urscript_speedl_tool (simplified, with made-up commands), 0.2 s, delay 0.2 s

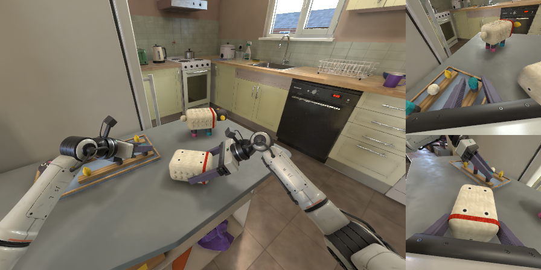R -27 425 431, -81 57 13, 16 0 99, 102. L -245 390 526, 28 56 78, 94 0 -34, 46. Base. Camera 453, 0 54 84, 100 0 0

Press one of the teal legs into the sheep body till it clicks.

right: speedl(in_tool([0.000, 0.000, 0.000, 0.00, 0.00, 0.00]), a=5)
right: rq_move(71)
left: speedl(in_tool([0.000, 0.000, 0.000, 0.00, 0.00, 0.00]), a=5)
left: rq_move(163)
set_base([0.000, 0.000, 0.00])
